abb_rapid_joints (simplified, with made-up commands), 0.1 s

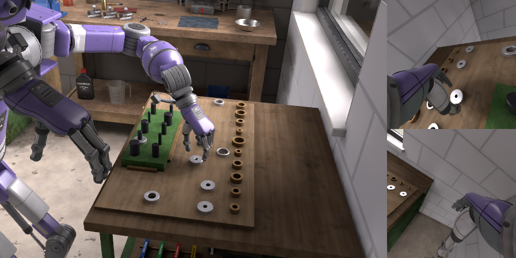R joints 29 116 21 112 104 -67 32, 457 -337 325, 0 0 -100, 100 0 0, 96, tips 15 -12 123, 21 106 124, 4 106 125, -13 107 122. L joints 106 51 -87 103 64 -52 28, 567 143 47, 0 0 -100, -87 50 0, 31, tips 15 -15 124, 15 -79 125, 6 -43 75, -10 -41 66. Torso joints 411. Base. Camera 742 -783 690, -17 84 -51, 97 22 4
T_ROB_R: MoveAbsJ [28.8,116.2,21.1,111.7,104.3,-66.5,31.6], v10, fine, tool0;
T_ROB_R: g_MoveTo 96.0;
T_ROB_R: Set_thumb [14.9,-12.0,123.1];
T_ROB_R: Set_index [21.1,105.6,124.2];
T_ROB_R: Set_middle [3.9,106.3,125.3];
T_ROB_R: Set_ring [-12.6,106.7,121.6];
T_ROB_L: MoveAbsJ [105.6,50.9,-86.7,102.7,64.5,-51.8,28.4], v10, fine, tool0;
T_ROB_L: g_MoveTo 31.4;
T_ROB_L: Set_thumb [15.1,-14.8,124.1];
T_ROB_L: Set_index [15.4,-78.9,125.4];
T_ROB_L: Set_middle [6.4,-43.5,74.6];
T_ROB_L: Set_ring [-10.0,-40.5,66.0];
Set_torso [410.7];
Set_base [0.0,0.0,0.0];

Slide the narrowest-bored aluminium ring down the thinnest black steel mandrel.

T_ROB_R: MoveAbsJ [28.5,116.1,20.8,112.0,103.9,-66.2,31.8], v20, fine, tool0;
T_ROB_L: MoveAbsJ [104.1,50.4,-88.1,101.7,62.7,-49.5,29.0], v80, fine, tool0;
T_ROB_L: g_MoveTo 25.4;
T_ROB_L: Set_thumb [15.0,-18.7,124.1];
T_ROB_L: Set_index [15.4,-74.1,125.4];
T_ROB_L: Set_middle [6.4,-43.5,74.7];
T_ROB_L: Set_ring [-10.0,-40.6,65.5];
Set_torso [413.4];
